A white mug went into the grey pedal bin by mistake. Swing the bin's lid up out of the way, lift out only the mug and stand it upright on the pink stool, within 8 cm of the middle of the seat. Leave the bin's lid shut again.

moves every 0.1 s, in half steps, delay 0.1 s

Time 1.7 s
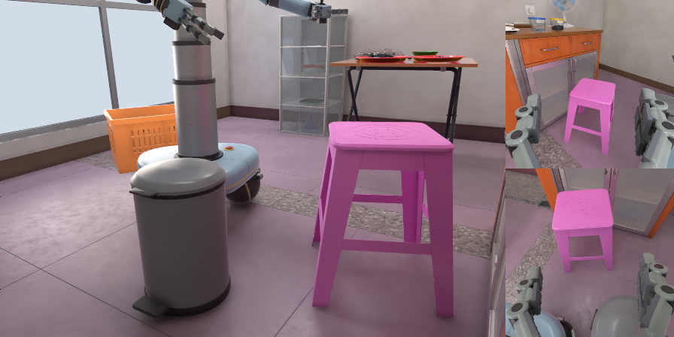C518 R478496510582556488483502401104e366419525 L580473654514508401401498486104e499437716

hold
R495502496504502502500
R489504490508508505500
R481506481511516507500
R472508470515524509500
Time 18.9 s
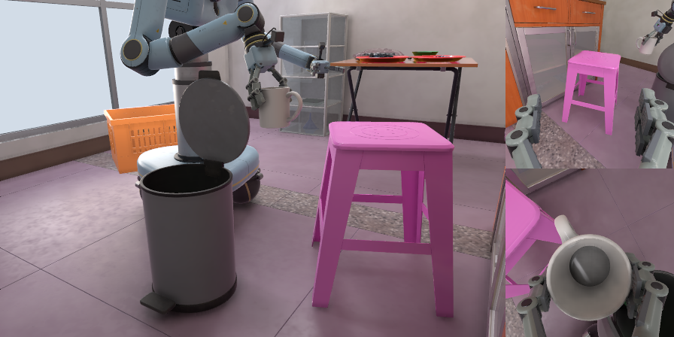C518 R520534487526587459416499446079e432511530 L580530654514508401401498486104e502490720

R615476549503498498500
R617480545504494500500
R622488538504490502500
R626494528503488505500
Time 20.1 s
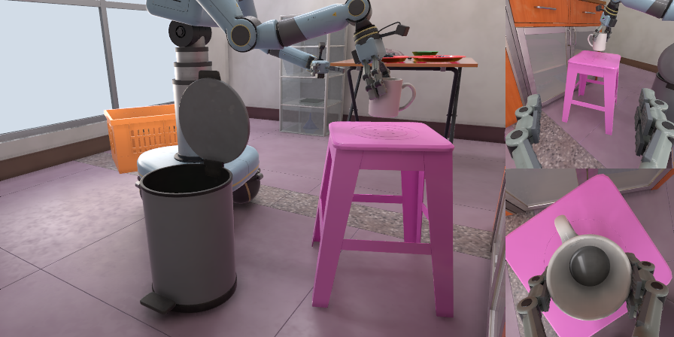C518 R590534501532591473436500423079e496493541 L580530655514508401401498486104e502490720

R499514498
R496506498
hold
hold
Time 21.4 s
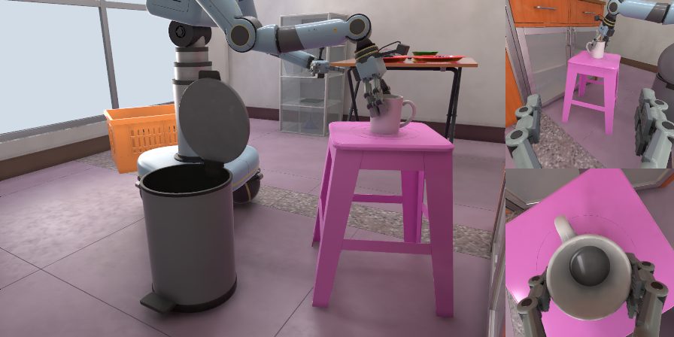C518 R590544501533591473437500423079e495494540 L580530654514508401401498486104e502490720

hold
hold
R497506499500500500519
hold
hold
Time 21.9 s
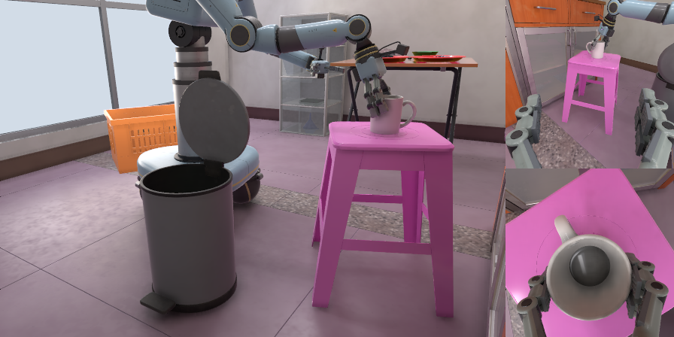C518 R590545501533591473437500423087e495494540 L580530655514508401401498486104e502490720

R500498500
hold
hold
R498492501
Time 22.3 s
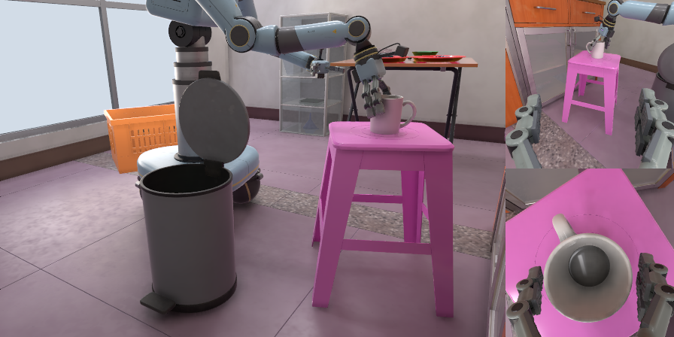C518 R590545501533591473437500423104e495494540 L580530654514508401401498486104e502490720

R497482502
R496464505
R494446506
R485438502499502491500
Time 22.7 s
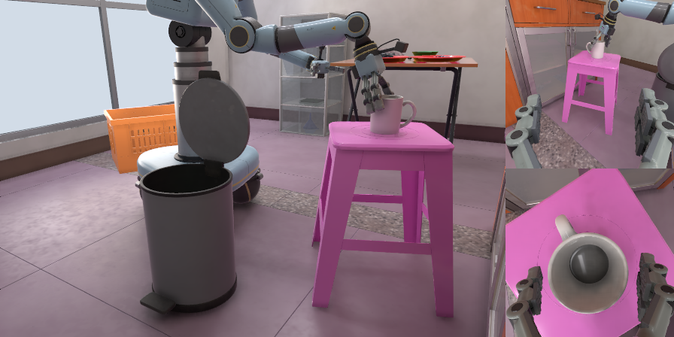C518 R589541501533590473437500422104e494495541 L580530655514508401401498486104e502490720

R470446497496504479500
R456456494490506469500
R446464493487506459500
R435466493482504452500
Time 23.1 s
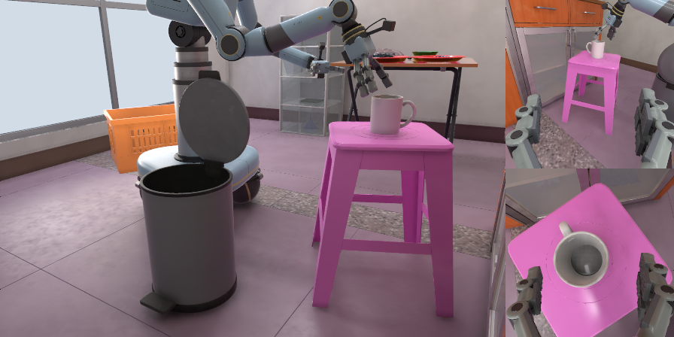C518 R582528501548582468435508424104e479505547 L580530655514508401401498486104e502490720

R420462493476504446500
R412458495472504447500
R407458498470506451500
R403460503468508456500
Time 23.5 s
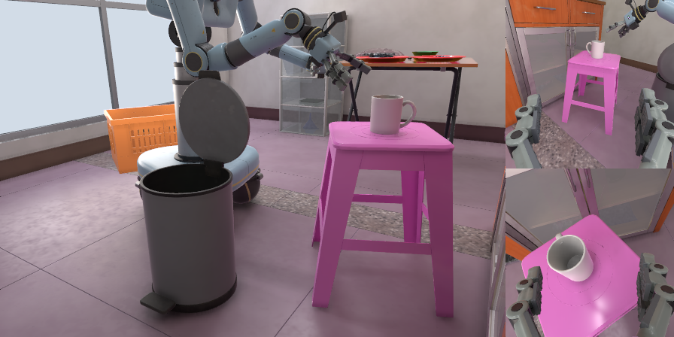C518 R565520499573552455438520424104e449514556 L580530655514508401401498486104e502490720

R396460507466508460500
R395460516466508464500
R397460523469504472500
R406464530472502482500
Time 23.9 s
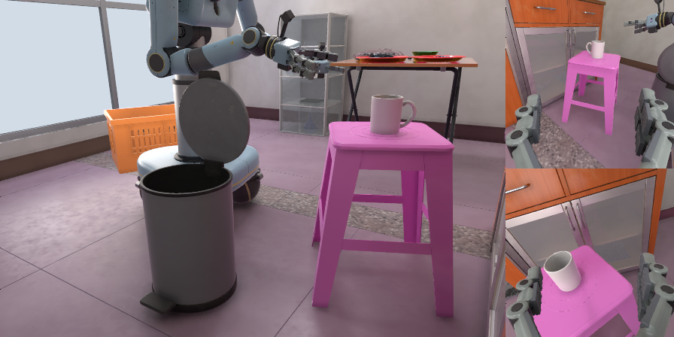C518 R542512500579519442439520423104e421510566 L580530655514508401401498486104e502490720

R415470534476500491500
R422474534479498496500
R427476533479496501500
R428480532483496506500
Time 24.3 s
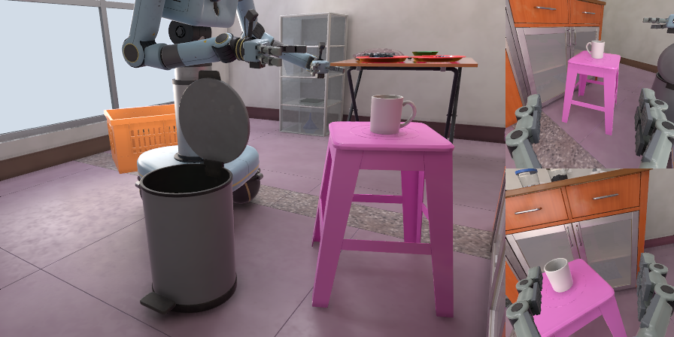C518 R523505506580504441441510420104e402502574 L580530655514508401401498486104e502490720

R430484531485498509500
R426490529484500512500
R423494528483500515500
R419502529485500518500
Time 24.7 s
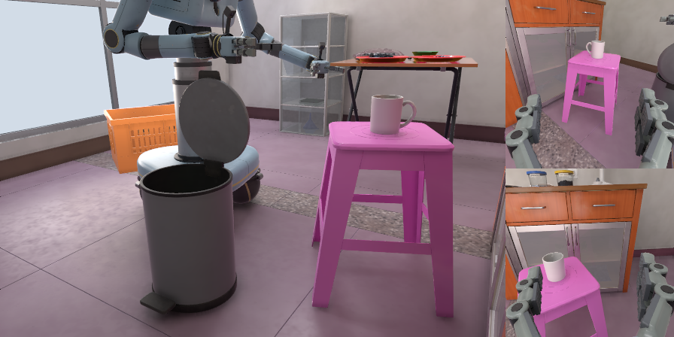C518 R509503512581503441441497419104e391493579 L580530655514508401401498486104e502490720

R413514530490502522500
R407532532499504522500
R403552534509504518500
R413564535522504512500
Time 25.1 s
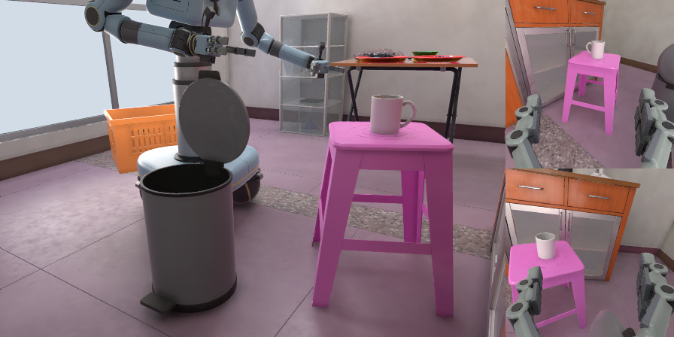C518 R488507518578513439441483421104e374470585 L580530655514508401401498486104e502490720

R433564529533504503500
R455554523533506496500
R475536513526504496500
R488518507515502498500
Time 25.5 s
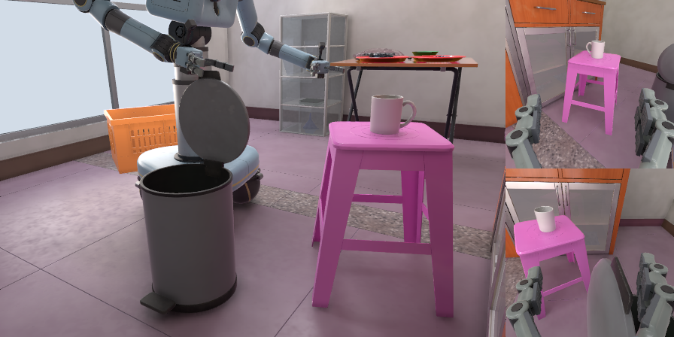C518 R475519524576527441439498421104e369462585 L580530654514508401401498486104e502490720

hold
R499502503
hold
R500500500
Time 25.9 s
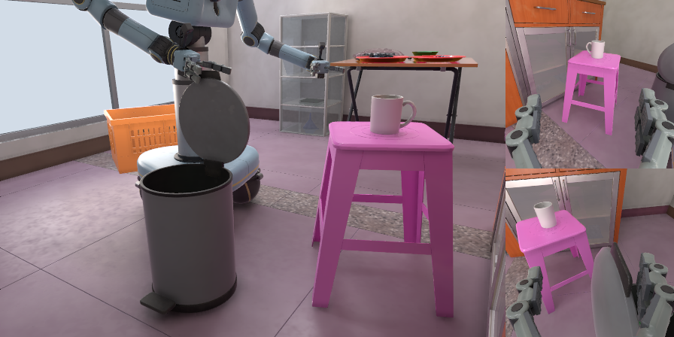C518 R474521524576529442439502421104e369461585 L580530655514508401401498486104e502490720

R496498493501504497460
R491496485501508494460
R478496469501512490460
R465498451503518486467
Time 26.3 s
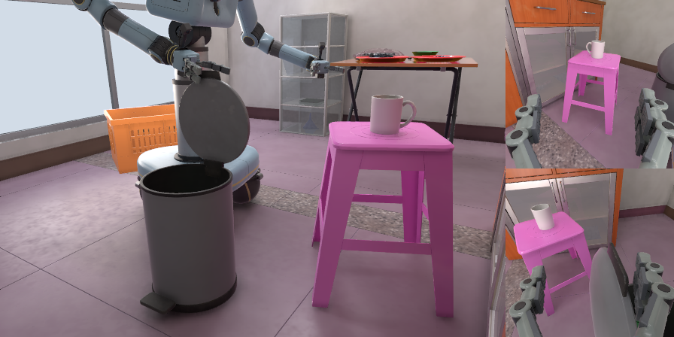C518 R473520522575527439436505423087e367461581 L580530655514508401401498486104e502490720

R454504437508522483500
R447508425512524481500
R442518418516524481500
R439526413521526480500
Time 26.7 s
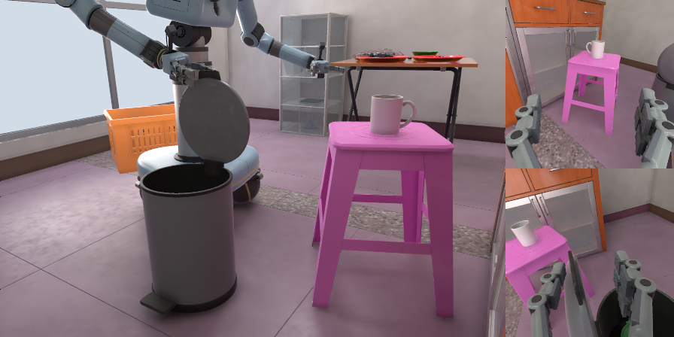C518 R463521507568522431427519434060e361460555 L580530655514508401401498486104e502490720

R441536412525526483500
R442546414527524483500
R445556419527520483500
R448566424530518484500
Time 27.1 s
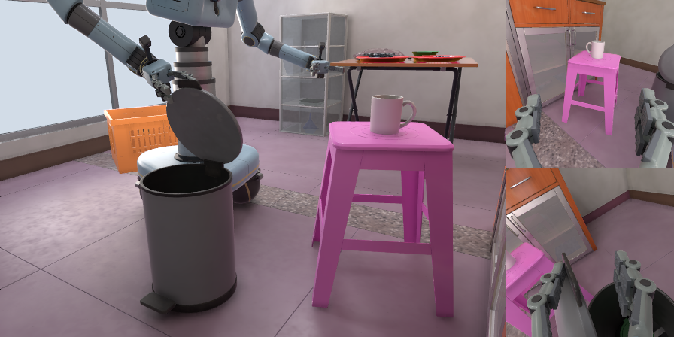C518 R453528491561527426422538450060e362456532 L580530655514508401401498486104e502490720

R453576428533518485500
R458584432535518488500
R462590441535516488500
R464592449537516487500
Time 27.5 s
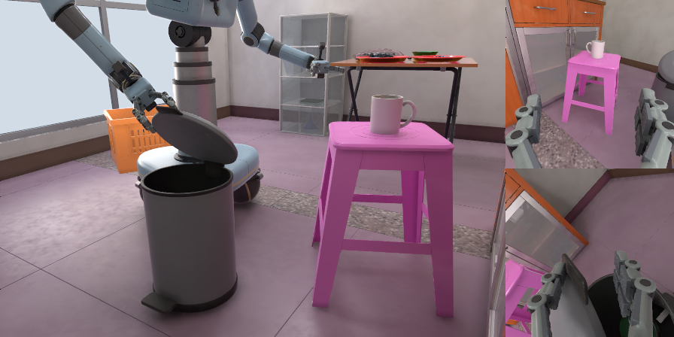C518 R442546473556539427423558473060e368458517 L580530655514508401401498486104e502490720

R468596456538518489500
R472596463536516490500
R479588473531514493500
R484574482526514496500
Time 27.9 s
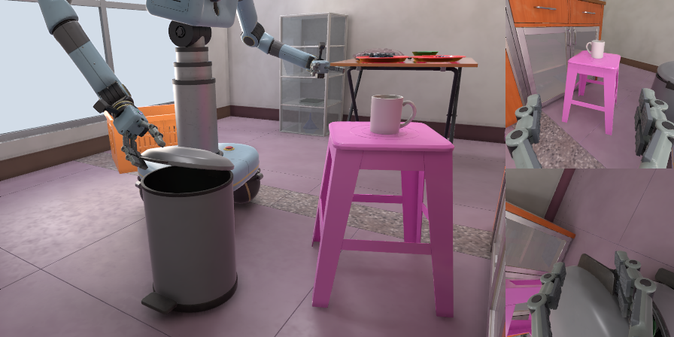C518 R437567464552553433428569499060e372468518 L580530654514508401401498486104e502490720

R491562489521512496500
R493550493520510497500
R491538496513506499500
R487526501
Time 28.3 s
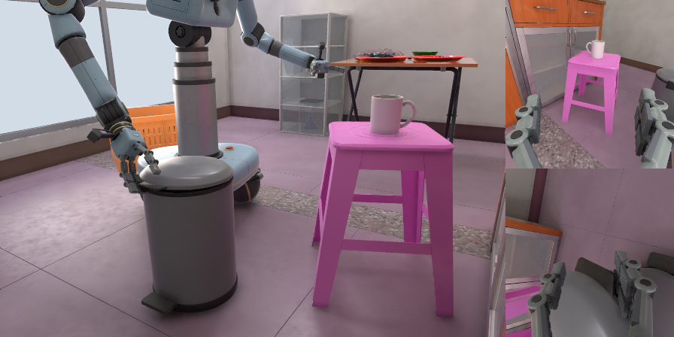C518 R435579462549561437431571514060e375474520 L580530654514508401401498486104e502490720

R486516504
hold
hold
hold
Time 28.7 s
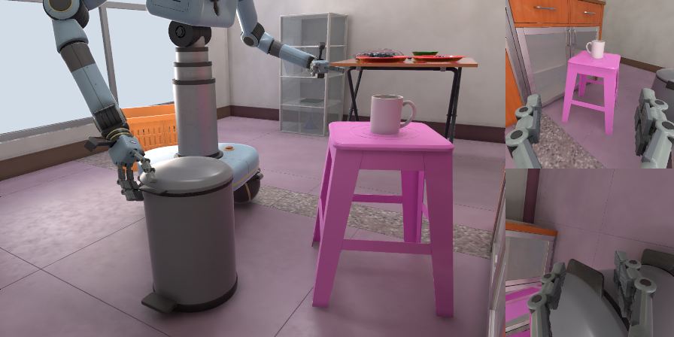C518 R433583462549562438431570516060e377477522 L580530655514508401401498486104e502490720

R495492508500500500540
R489484516500500500540
R481474526500500500540
R477464531500500500530
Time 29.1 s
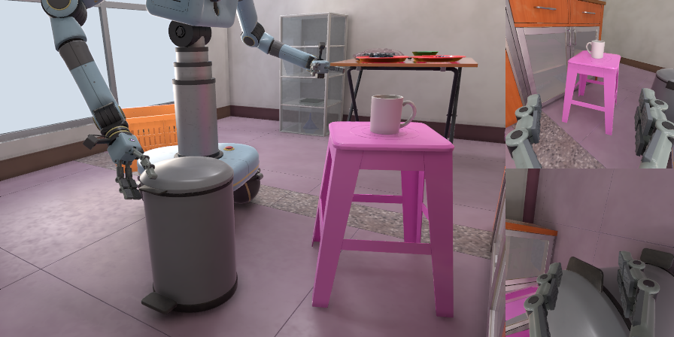C518 R431581464548562438430570516080e374473522 L580530655514508401401498486104e502490720

R475450527498498501500
R477436519498496504500
R488428515500498500500
R498428513
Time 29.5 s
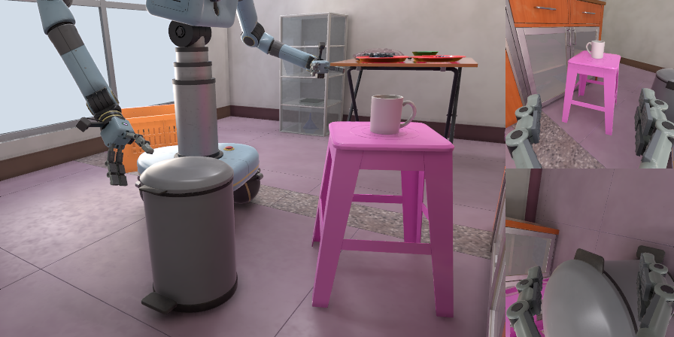C518 R426569469548563439429569515104e369457514 L580530655514508401401498486104e502490720

R502446508500502496500
R503468505
R501484502499502498500
hold
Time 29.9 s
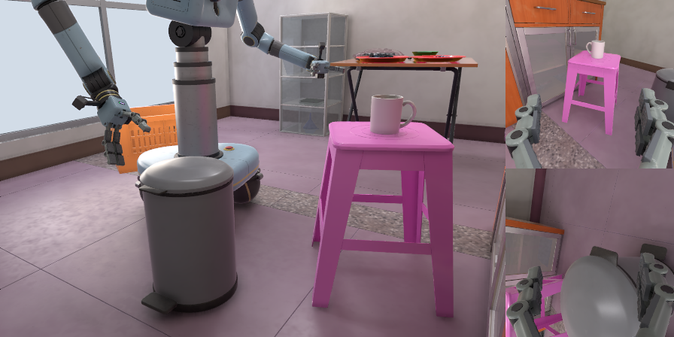C518 R426559471548562439430570516104e370448507 L580530655514508401401498486104e502490720

R502498499
hold
hold
hold
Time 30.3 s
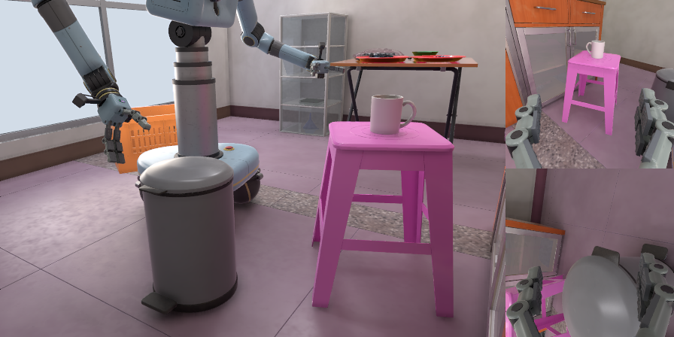C518 R426559471548562438430570516104e370448507 L580530655514508401401498486104e502490720

hold
hold
hold
hold
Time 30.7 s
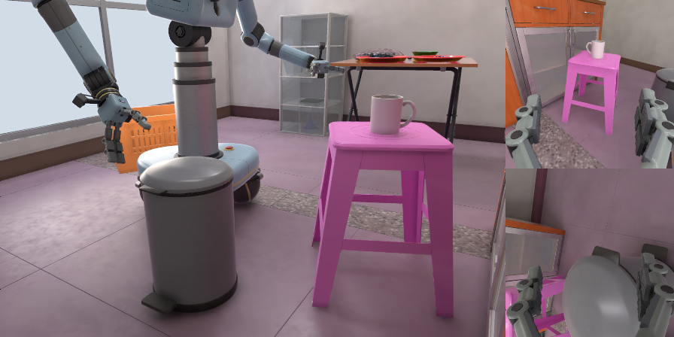C518 R426559471548562438430570516104e370448507 L580530655514508401401498486104e502490720

done
